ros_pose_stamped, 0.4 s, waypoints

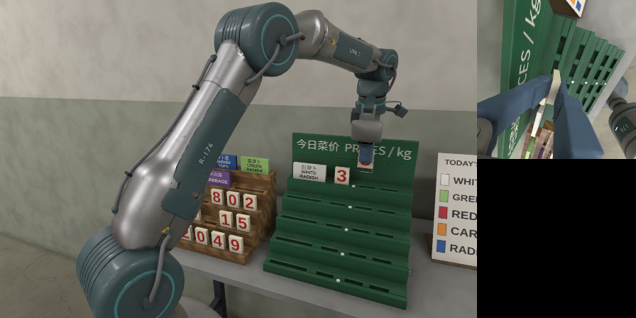R 634 -283 283, 14 1 -99, -99 1 -14, 11. Base. Camera -222 -318 593, 84 42 -35, 42 -90 -6
pose: {position: {x: 0.6342, y: -0.2826, z: 0.2833}, orientation: {x: -0.701, y: 0.710, z: -0.043, w: 0.054}}
gripper: {position: 0.0106}
base: {forward: 0.0000, left: 0.0000, turn_left: 0.000}

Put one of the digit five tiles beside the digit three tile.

pose: {position: {x: 0.6438, y: -0.2933, z: 0.2446}, orientation: {x: -0.701, y: 0.709, z: -0.051, w: 0.052}}
gripper: {position: 0.0000}
